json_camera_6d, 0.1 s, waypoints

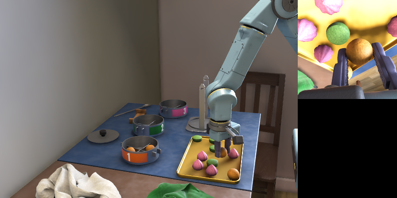R 227 176 1065, 4 95 32, 80 -22 55, 34. Camera 566, -4 -95 -32
{"arm": {"position": [0.227, 0.176, 1.065], "rotation": [-0.593, -0.232, 0.771, 0.805, -0.217, 0.553], "gripper": 0.034}}

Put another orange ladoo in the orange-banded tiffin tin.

{"arm": {"position": [0.155, 0.160, 1.077], "rotation": [-0.551, -0.244, 0.798, 0.834, -0.204, 0.513], "gripper": 0.034}}
